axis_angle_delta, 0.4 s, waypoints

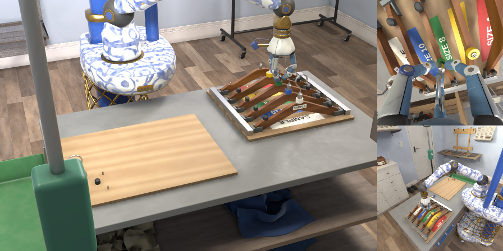R 382 484 124, 1 0 -100, -61 79 -1, 21, tips 0 -19 147, 15 10 147, -16 9 147. Base. Camera 1873 -360 921, -82 28 -51, 33 94 -2

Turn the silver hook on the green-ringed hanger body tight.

position: 0.0 0.0 0.0; rotation: -0.01 0.00 1.00 51.0; gripper: 2.1; thumb: 0.0 0.0 0.0; index: 0.0 0.0 0.0; middle: 0.0 -0.1 0.0
base: 0.0 -0.1 0.0
